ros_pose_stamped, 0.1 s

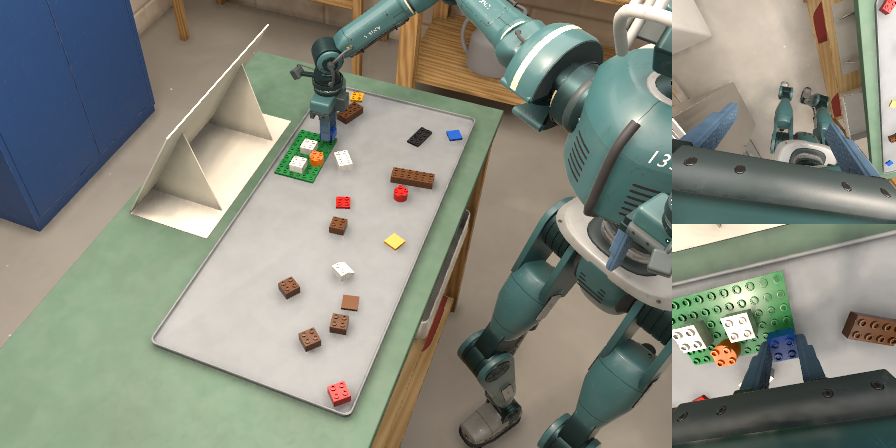R 221 -652 44, -1 0 -100, -82 -58 1, 30. L 296 192 404, 0 0 -100, 0 -100 0, 110. Base. Camera 907 391 1089, -38 -56 -74, -83 56 0
right_pose: {position: {x: 0.2214, y: -0.6524, z: 0.0443}, orientation: {x: 0.888, y: -0.459, z: -0.002, w: 0.002}}
right_gripper: {position: 0.0305}
left_pose: {position: {x: 0.2961, y: 0.1921, z: 0.4039}, orientation: {x: 1.000, y: 0.001, z: 0.000, w: 0.000}}
left_gripper: {position: 0.1100}
base: {forward: 0.0000, left: 0.0000, turn_left: 0.000}

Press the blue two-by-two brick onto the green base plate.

right_pose: {position: {x: 0.2214, y: -0.6527, z: 0.0444}, orientation: {x: 0.888, y: -0.460, z: -0.001, w: 0.002}}
right_gripper: {position: 0.0012}
left_pose: {position: {x: 0.2958, y: 0.1923, z: 0.4040}, orientation: {x: 1.000, y: 0.001, z: 0.000, w: 0.000}}
base: {forward: -0.0001, left: 0.0001, turn_left: 0.000}
